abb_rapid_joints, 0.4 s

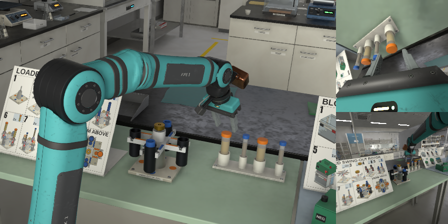R joints 42 5 98 0 52 0, 611 -493 954, 32 -29 -90, 66 75 0, 56. Camera -808 -219 1570, 92 -5 -38, -3 -100 6
MoveAbsJ [41.8,4.6,97.6,0.0,51.8,-0.3], vmax, fine, tool0;
g_MoveTo 55.8;

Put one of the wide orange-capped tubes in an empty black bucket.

MoveAbsJ [41.7,5.8,99.9,0.0,47.8,-0.2], vmax, fine, tool0;
